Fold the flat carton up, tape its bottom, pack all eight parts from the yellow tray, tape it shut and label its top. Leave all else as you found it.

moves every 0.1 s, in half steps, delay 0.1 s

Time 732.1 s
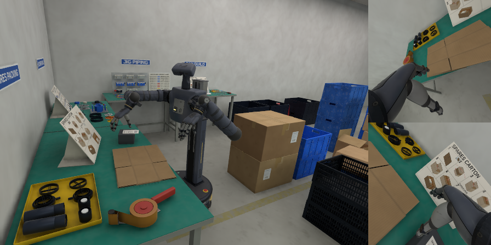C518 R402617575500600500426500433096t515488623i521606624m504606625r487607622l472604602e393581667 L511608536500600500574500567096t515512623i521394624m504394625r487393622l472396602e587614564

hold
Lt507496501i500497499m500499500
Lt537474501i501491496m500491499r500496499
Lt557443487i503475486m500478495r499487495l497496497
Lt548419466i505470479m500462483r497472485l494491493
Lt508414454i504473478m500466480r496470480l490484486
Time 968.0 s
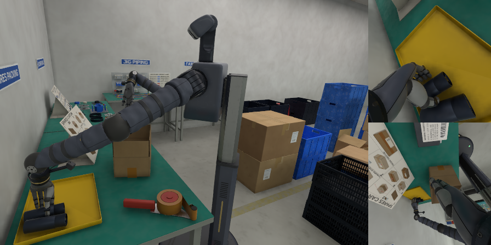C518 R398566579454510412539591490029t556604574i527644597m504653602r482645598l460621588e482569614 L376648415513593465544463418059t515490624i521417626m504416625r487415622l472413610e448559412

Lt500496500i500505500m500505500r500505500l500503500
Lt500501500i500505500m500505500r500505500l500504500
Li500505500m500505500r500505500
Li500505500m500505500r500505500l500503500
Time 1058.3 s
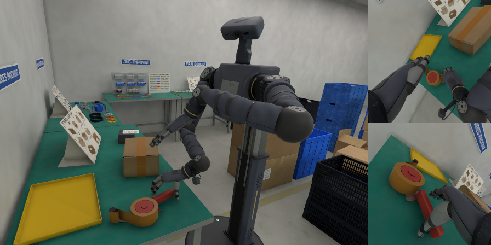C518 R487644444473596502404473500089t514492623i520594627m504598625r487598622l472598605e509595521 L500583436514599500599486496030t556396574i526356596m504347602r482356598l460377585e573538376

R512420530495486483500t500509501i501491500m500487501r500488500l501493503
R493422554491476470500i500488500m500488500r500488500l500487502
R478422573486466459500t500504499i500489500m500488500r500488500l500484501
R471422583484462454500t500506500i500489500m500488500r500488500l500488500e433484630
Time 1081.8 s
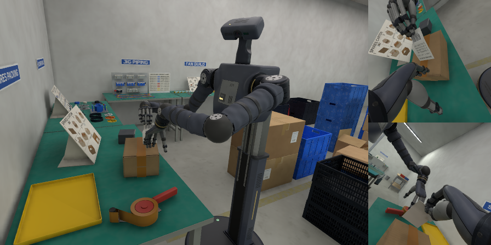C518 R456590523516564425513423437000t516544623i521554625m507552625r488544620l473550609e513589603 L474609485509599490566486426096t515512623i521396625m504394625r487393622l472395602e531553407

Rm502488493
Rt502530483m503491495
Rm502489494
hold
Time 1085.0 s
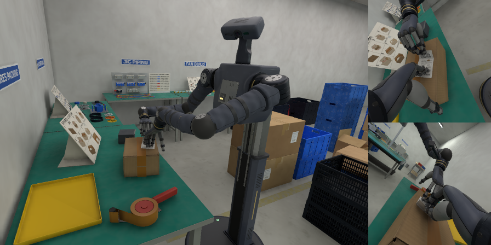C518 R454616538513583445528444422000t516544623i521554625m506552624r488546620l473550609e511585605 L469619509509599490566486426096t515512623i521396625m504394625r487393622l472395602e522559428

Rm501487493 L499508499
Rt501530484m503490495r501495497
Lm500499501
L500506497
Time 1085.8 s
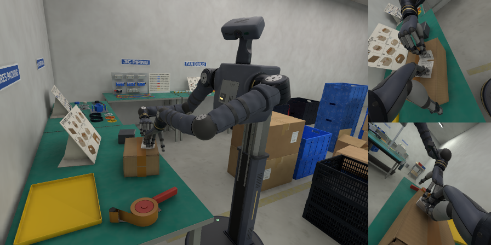C518 R454616538513583445528444422000t516544623i521553625m504551624r488545620l473550609e511585605 L469619509508599491566488426096t515512623i521396625m504394625r487393622l472395602e522560428

hold
Rm502490495r501495497
Lm500499500
hold
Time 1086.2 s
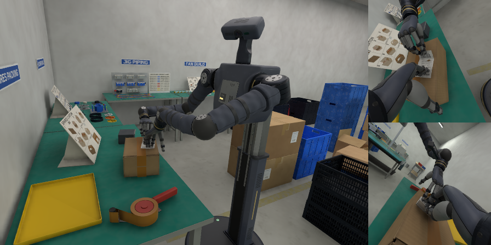C518 R454616538513583445528444422000t516544623i521553625m503551625r488545620l473550609e511585605 L469619509508599491566488426096t515512623i521396625m504394625r487393622l472395602e522560428

Rm501489494
hold
hold
Rt500531483m503491495r501494497
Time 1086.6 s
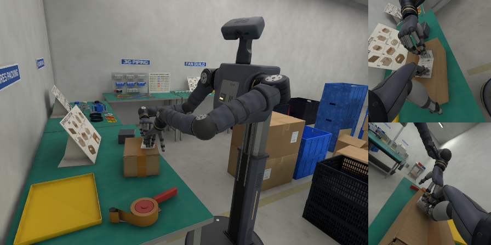C518 R454616538513583445528444422000t516544623i521553625m502551624r488545620l473550609e511585605 L469619509508599491566488426096t515512623i521396625m504394625r487393622l472395602e522560428

hold
Rt500529484r502495497
R499506496t499515494i499488495m500495498r501498499
R499504493t500499500i500501500m499499500r500501500 Lm500498501
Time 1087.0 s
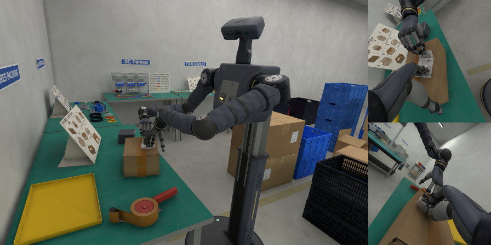C518 R454616538513583445528444422000t516544623i521553625m504551625r488545620l473550609e511585605 L469619509508599491566488426096t515512623i521396625m504394625r487393622l472395602e522560428

R500504492t500498500i500502500m499501500r499502500l500502500
R500502492t500497500i500503500m499503500r500503500l500504500
R502502493t500496500i500503499m499504499r500504500l500505500
R502500493t500489501i500508500m499511500r500512500l500512500
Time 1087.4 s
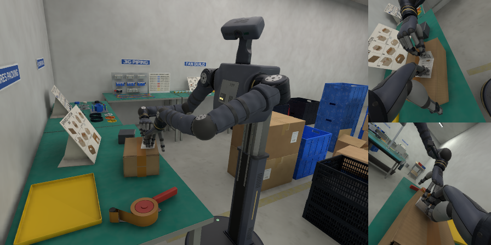C518 R454616537513583446528444422000t515543623i521557625m502554625r488548620l473553609e510586605 L469619509508599491566488426096t515512623i521396625m504394626r487393622l472395602e522560428

R502498493t500476501i500517500m500517500r500519501l500519500
R502498493t500470501i500516501m501515501r500521501l500517500
R498498510t501469500m502511500r500514501l500511500e501492510 Lm499498499
R491498531t500477499m502506500r500509500l500507500
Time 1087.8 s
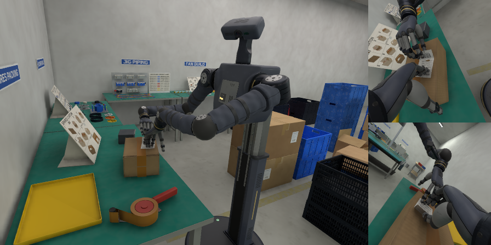C518 R454615536513583446528444422037t516520623i521574625m502571625r487570621l473572610e511586605 L469619509508599491566488426096t515512623i521396625m504393626r487393622l472395602e522560428

R475494535501502499500t500491500
R458496523504504499500t499507501
R440496507504508499500t499512502
R427496495506510497500
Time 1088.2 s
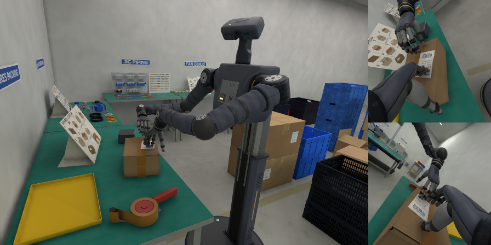C518 R449614542513584447526445421052t515508623i521575626m504575625r487576621l473577610e508583606 L469619509508599491566488426096t515512623i521396625m504393625r487393622l472395602e522560428

R422498491509510497500t500505500
R427500489509508497500 Lm500499501
R446506493506506500500
R475514496503504500500
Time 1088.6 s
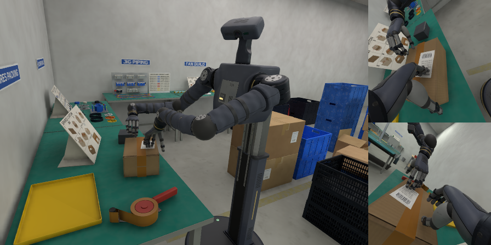C518 R431614540511586450519449416042t515518624i521575626m504576625r487576621l473577610e495581598 L469619509508599491566488426096t515512623i521396625m504393625r487393622l472395602e522560428

R493520498
R497518500
R499516501 Lm500499500
R500518500
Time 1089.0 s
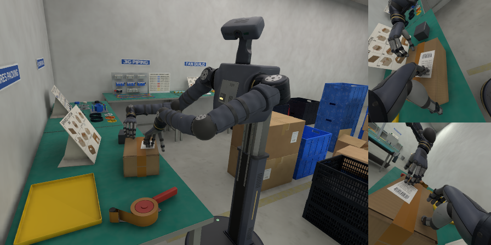C518 R429618540511586451518450415041t516519624i521575626m504576625r487576621l473577610e492581595 L469619509508599491566488426096t515512623i521396625m504393625r487393622l472395602e522560428

R501518499
Rt499497501
Rt499495502
Rt499494502
Rt499493502 Lm501500500
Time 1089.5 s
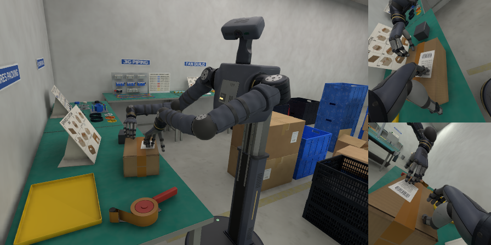C518 R429618541510587451518450415037t516523623i521575626m504576625r487576621l473577610e492581595 L469619509508599491566488426096t515512623i521396625m504393625r487393622l472395602e522560428

Rt499491501
R502516496t499490501
hold
Rt498489501 Lm500501501
Rt498488501
Rt498487501
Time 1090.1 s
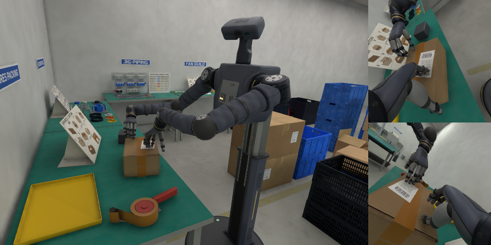C518 R429618540510587451518450415038t516522624i521575626m504576625r487576621l473577610e492581595 L469619509508599491566488426096t515512623i521396625m504393625r487393622l472395602e522560428

Rt498487501
Rt498486501 Lm501502501
Rt498486501
Rt498485501
hold
Rt497484501
Lm501503500
Rt497483500
hold
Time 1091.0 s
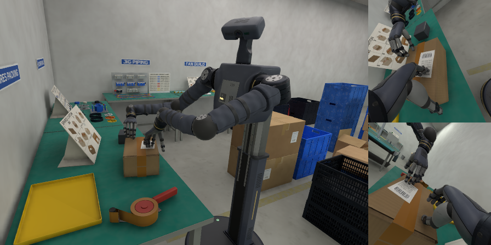C518 R429618540510587451518450415040t515521624i521575626m504576625r487576621l473577610e492581595 L469619509508599491566488426096t515512623i521396625m504393625r487393622l472395602e522560428

Rt497483500 Lm500503501
Rt497482500
hold
Lm500504501
Rt497482500
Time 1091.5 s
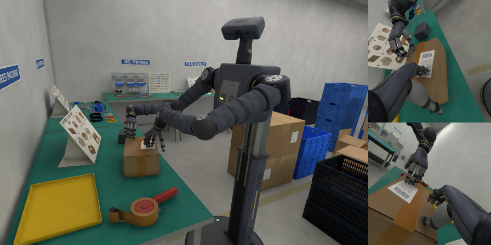C518 R429618540510587451518450415040t515520624i521575626m504576625r487576621l473577610e492581595 L469619509508599491566488426096t515512623i521396625m504393625r487393622l472395602e522560428

hold
Rt497481501
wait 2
Rt497480500
Lm501505501
hold
Lm501505502
hold
Rt496480499
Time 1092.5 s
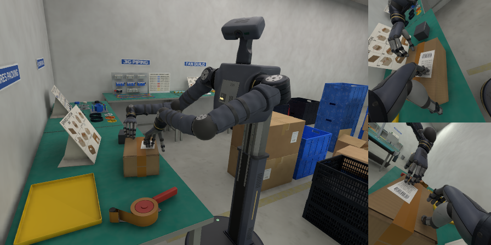C518 R429617540510587451518450415041t515520625i521575626m504576625r487576621l473577610e492581595 L469619509508599491566488426096t515512623i521396625m504393625r487393622l472395602e522560428

hold
hold
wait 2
Lm500505500
Rt497481500
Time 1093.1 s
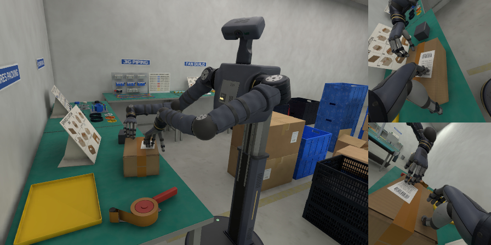C518 R429618540510587451518450415041t515519624i521575626m504576625r487576621l473577610e492581595 L469619509508599491566488426096t515512623i521396625m504393626r487393622l472395602e522560428

hold
Rt497482500 L499502499
L497492500497498497500
Rt497482500 L490488493m500501500
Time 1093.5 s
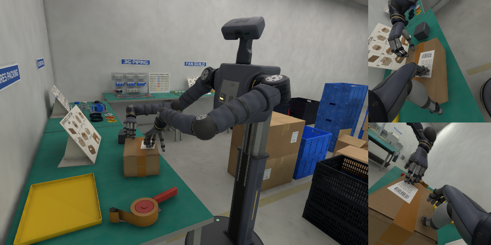C518 R429618540510587451518450415041t515519624i521575626m504576625r487576621l473577610e492581595 L469619509508599491566487426096t515512623i521396625m504396625r487393622l472395602e522560428

L477494478m500497500
Rt497483500 L474504472m500496499
L485508484
L493510504m500498500
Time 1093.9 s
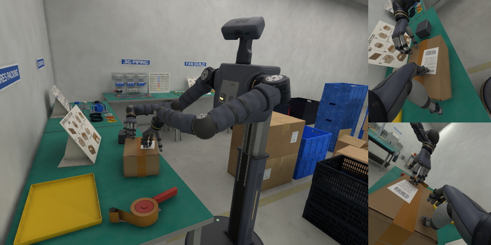C518 R429618540510587451518450415041t515519623i521575626m504576625r487576621l473577610e492581595 L466618505509599490567486427096t515512623i521396625m504395625r487393622l472395602e522558427

Rt497484500 L491506531
L486500549e482494542
Rt497485501 L484500556e482492548
Rt497486501 L486502555
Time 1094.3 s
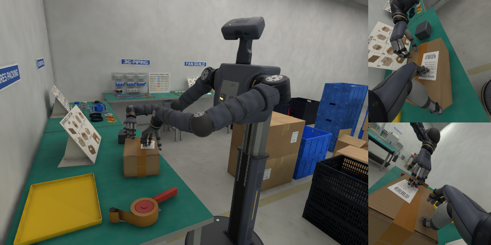C518 R429618540510587451518450415041t515519623i521575626m504576625r487576621l473577610e492581595 L464618512509599490567486427096t515512623i521396625m504393625r487393622l472395602e520558432

Rt497486501 L486502552
L486500552
L486500555
L487504545
